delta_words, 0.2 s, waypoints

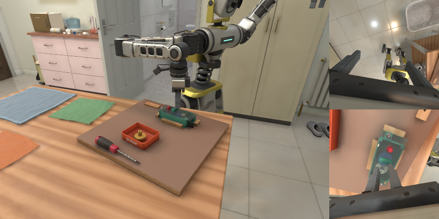R 51 373 744, 0 100 0, 5 0 100, 21. L 702 25 1059, 0 100 0, -76 0 -65, 110. Base. Camera 1400, 0 47 88, 100 0 0

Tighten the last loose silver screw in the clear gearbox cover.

R left 15 down 2 away 6 ccw 26 L right 0 B500500500
